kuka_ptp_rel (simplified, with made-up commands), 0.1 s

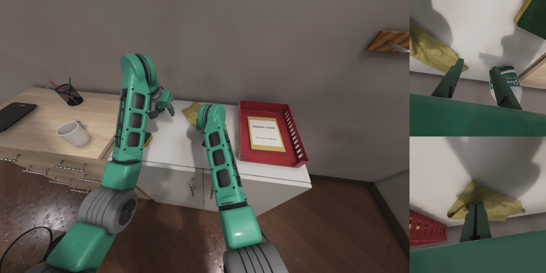R joints -33 59 8 35 151 83 166, 690 180 149, 49 21 -85, -40 92 0, 2. L joints 11 32 36 61 123 142 123, 630 368 243, 32 9 -94, -18 98 3, 58. Torso joints 164. Base. Head 23 52. Camera 270 29 660, 57 24 -79, 38 -92 0

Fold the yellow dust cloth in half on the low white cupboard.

R: GRIP(0.0)
L: PTP_REL {A1 1.20, A2 -3.17, A3 5.12, A4 -1.44, A5 -4.99, A6 5.85, A7 -4.85}
L: GRIP(93.3)
